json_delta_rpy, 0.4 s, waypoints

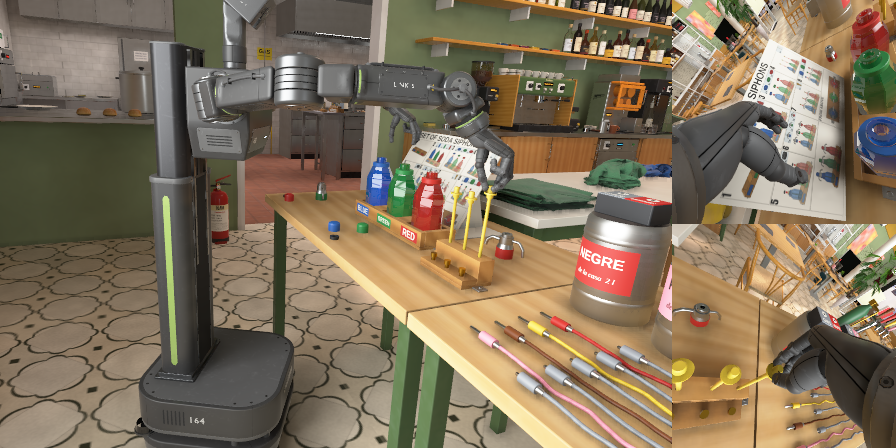R 692 -357 963, 0 0 -100, 100 -3 0, 5, tips 12 30 104, 19 51 108, 4 45 104, -8 34 51, -17 33 46. L 544 221 992, 0 0 -100, -93 36 0, 63, tips 13 -2 105, 20 -77 105, 5 -77 105, -8 -34 55, -18 -33 50. Base. Camera 452 -1272 1123, -7 96 -28, 99 9 5

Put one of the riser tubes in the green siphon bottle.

{"right": {"position": {"x": 3.9, "y": 23.9, "z": 71.8}, "rotation": {"roll": 0.0, "pitch": 0.1, "yaw": 0.5}, "thumb": {"thumb_x": -0.6, "thumb_y": 0.2, "thumb_z": -0.2}, "index": {"index_x": -0.1, "index_y": 1.6, "index_z": 0.1}, "middle": {"middle_x": 0.5, "middle_y": -0.9, "middle_z": -0.4}, "ring": {"ring_x": -0.2, "ring_y": 0.2, "ring_z": 0.0}, "little": {"little_x": 0.5, "little_y": 0.0, "little_z": 0.0}}, "left": {"position": {"x": -0.3, "y": 0.4, "z": 0.2}, "thumb": {"thumb_x": -0.1, "thumb_y": -0.2, "thumb_z": 0.0}, "index": {"index_x": 0.0, "index_y": -0.2, "index_z": 0.0}, "middle": {"middle_x": 0.0, "middle_y": -0.2, "middle_z": 0.0}, "ring": {"ring_x": 0.0, "ring_y": 0.0, "ring_z": 0.1}, "little": {"little_x": 0.2, "little_y": -0.1, "little_z": 0.0}}}
